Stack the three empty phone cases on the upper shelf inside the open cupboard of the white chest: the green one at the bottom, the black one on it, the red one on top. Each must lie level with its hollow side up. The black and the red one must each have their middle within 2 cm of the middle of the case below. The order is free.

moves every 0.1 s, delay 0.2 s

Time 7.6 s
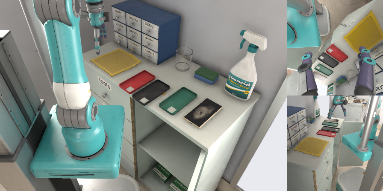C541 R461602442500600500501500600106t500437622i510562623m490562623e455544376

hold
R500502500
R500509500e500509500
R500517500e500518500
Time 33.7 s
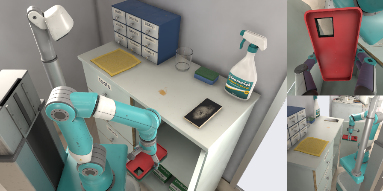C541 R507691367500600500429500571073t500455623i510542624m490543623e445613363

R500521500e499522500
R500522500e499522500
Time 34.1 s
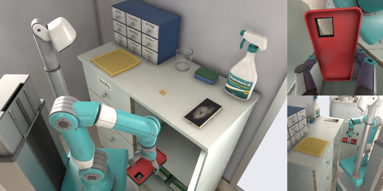C541 R507701367500600500429500571073t500455623i510542624m490543623e445623363

R500522500e499522500
R500522500e499522500
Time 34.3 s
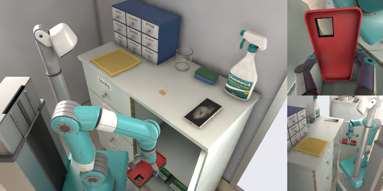C541 R507705367500600500429500571073t500455623i510542624m490543623e445627363

R500521500e499522500
R500522500e500522500
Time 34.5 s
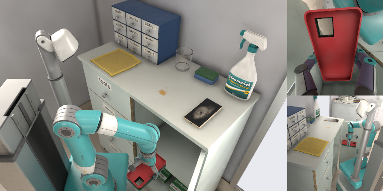C541 R507710367500600500429500571073t500455623i510542624m490543623e445632363

R500522500e499522500
R500522500e499522500
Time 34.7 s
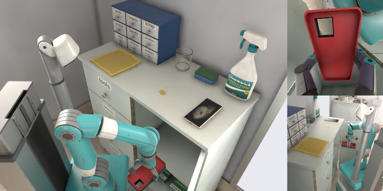C541 R507715367500600500429500571073t500455623i510542624m490543623e445637363

R501521500e499522500
R501522500e499522500
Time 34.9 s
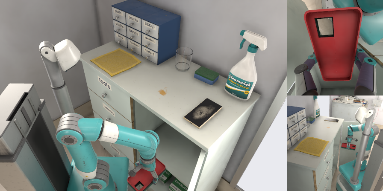C541 R507720367500600500429500571073t500455623i510542624m490543623e445642363

R500523500e499522500
R500522500e499522500
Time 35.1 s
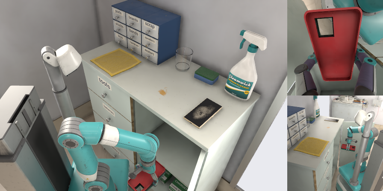C541 R507724367500600500429500571073t500455623i510542624m490543623e445646363

R500521500e499522500
R500520500e498522500
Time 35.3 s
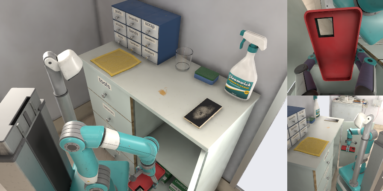C541 R507729367500600500429500571073t500455623i510542624m490543623e445651363

R500517500e497522500
R500513500e497519500
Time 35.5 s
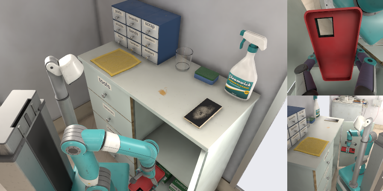C541 R507734367500600500429500571073t500455623i510542624m490543623e445656363

R500510500e498513500
R500507500e499507500
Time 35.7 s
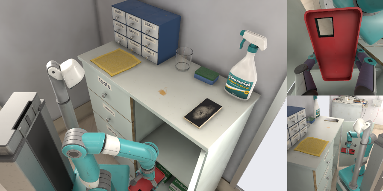C541 R507737367500600500429500571073t500455623i510542624m490543623e444660363

hold
hold
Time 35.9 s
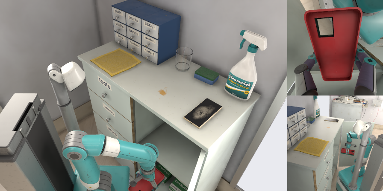C541 R507738367500600500429500571073t500455623i510542624m490543623e444662363

R503501504
R507502510
